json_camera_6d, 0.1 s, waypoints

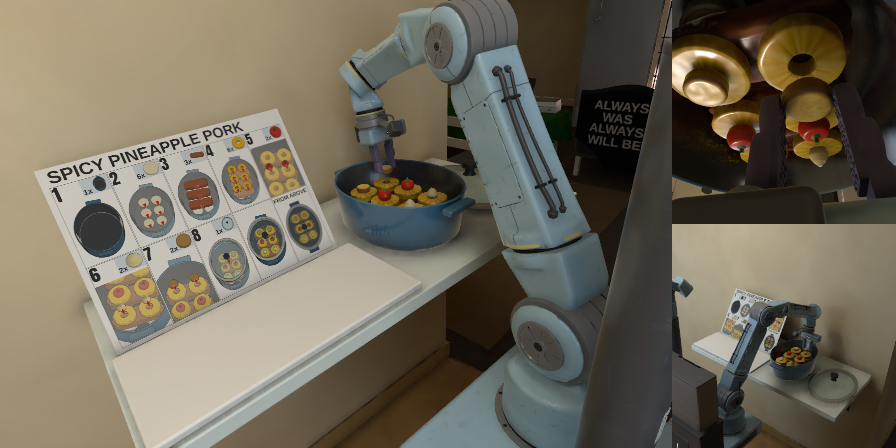R 97 -125 921, 22 92 32, 78 -36 51, 28. Camera 432, -11 -88 -46
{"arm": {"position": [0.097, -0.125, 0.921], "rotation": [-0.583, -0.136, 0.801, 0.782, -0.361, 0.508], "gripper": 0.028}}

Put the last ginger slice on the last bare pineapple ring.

{"arm": {"position": [0.099, -0.105, 0.931], "rotation": [-0.594, -0.132, 0.794, 0.773, -0.369, 0.517], "gripper": 0.024}}
